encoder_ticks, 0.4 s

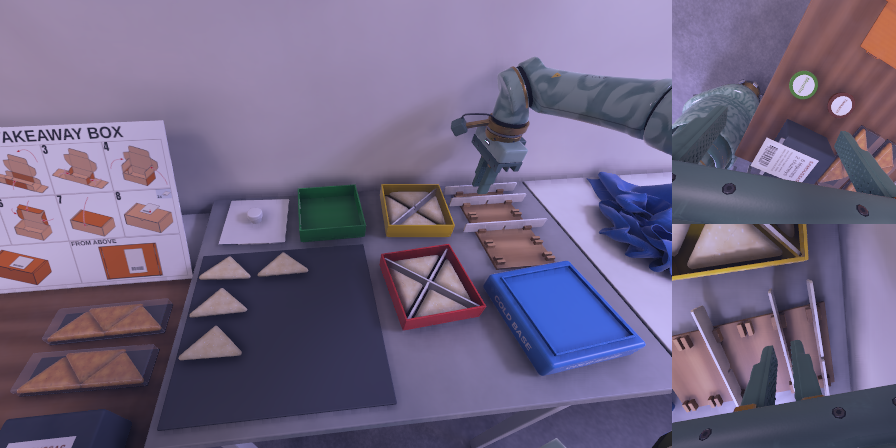R joints 109 60 -110 65 -109 94 -99, 563 -508 63, 0 -1 -100, 97 -26 0, 16. L joints 127 108 -98 138 147 -135 -9, 285 429 155, -1 0 -100, 100 0 -1, 110. Torso joints 237. Base. Head -21 46. Camera 186 -28 472, 66 -25 -71, -35 -94 0
3284,2727,800,2788,802,3114,920,16,3497,3280,928,3615,3723,512,1948,110,237,0,0,2048,1814,2566

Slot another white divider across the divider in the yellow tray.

3246,2721,808,2778,814,3077,928,16,3497,3280,929,3615,3723,512,1948,110,237,0,0,2048,1816,2566
